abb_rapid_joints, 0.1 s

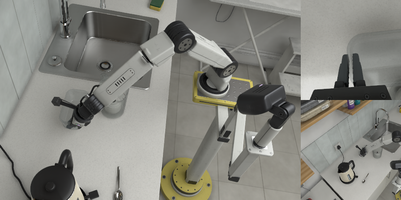R joints -34 46 85 -39 30 -119, 643 282 989, 50 -5 -86, 5 -99 9, 7. Camera 404 868 1941, -3 -62 -78, -99 -11 13
MoveAbsJ [-33.7,46.4,84.9,-39.3,30.4,-119.4], vmax, fine, tool0;
g_MoveTo 6.6;

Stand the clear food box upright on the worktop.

MoveAbsJ [-36.0,45.4,86.4,-40.1,30.5,-117.5], vmax, fine, tool0;
g_MoveTo 0.0;
